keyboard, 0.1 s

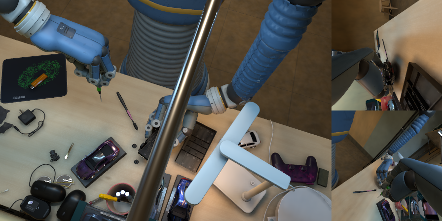R -161 749 473, 9 98 -17, 98 -12 -13, 0, tips 27 62 197, 42 86 199, 11 89 199, -19 69 90. L 41 951 358, -48 54 -69, 82 0 -57, 32, tips 27 -37 198, 27 -117 199, 11 -71 101, -19 -69 90. Camera 993, 6 90 44, 100 -6 0

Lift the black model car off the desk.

L> r4 w1 x15
